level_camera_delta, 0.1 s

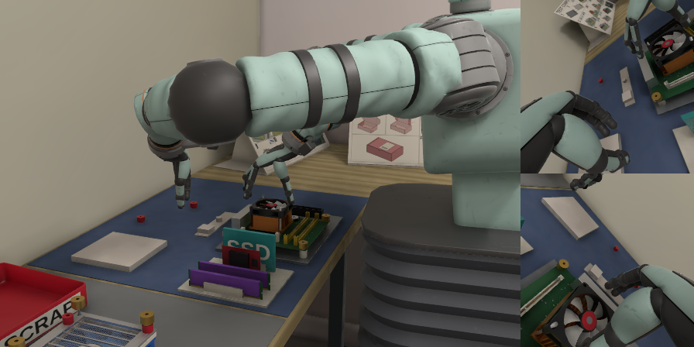R 16 357 1085, -1 100 1, -93 -1 37, 80, tips 13 -7 104, 20 86 106, 5 86 105. L -142 319 961, 0 100 0, 6 0 -100, 28, tips 13 -19 105, 20 -60 106, 6 -59 105. Base. Camera 449, 0 27 96, 100 0 0

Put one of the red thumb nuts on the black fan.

R485484517500494500501t500500500i500500500m500500500 L500500500500500500501t500501500i500500500m500500500 B500500500
